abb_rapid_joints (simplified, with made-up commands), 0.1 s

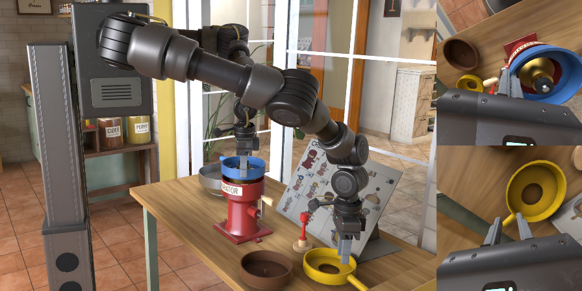R joints 74 25 -123 52 -49 10 -35, 592 -351 96, 0 0 -100, 32 95 0, 32. L joints 89 -10 -115 93 -65 -2 -4, 413 -45 234, 0 0 -100, 29 96 0, 2. Torso joints 914. Base. Camera 28 -1229 678, 24 93 -28, 97 -25 0
T_ROB_R: MoveAbsJ [73.8,24.6,-122.8,51.9,-49.2,10.4,-35.5], v10, fine, tool0;
T_ROB_R: g_MoveTo 31.7;
T_ROB_L: MoveAbsJ [88.9,-10.3,-115.3,92.9,-65.1,-2.3,-4.2], v10, fine, tool0;
T_ROB_L: g_MoveTo 1.6;
Set_torso [913.8];
Set_base [0.0,0.0,0.0];

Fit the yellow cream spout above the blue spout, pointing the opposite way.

T_ROB_R: MoveAbsJ [72.1,24.2,-123.0,51.0,-47.8,10.0,-36.1], v80, fine, tool0;
T_ROB_L: MoveAbsJ [88.3,-10.3,-115.9,92.4,-64.7,-2.7,-5.1], v30, fine, tool0;
T_ROB_L: g_MoveTo 0.4;
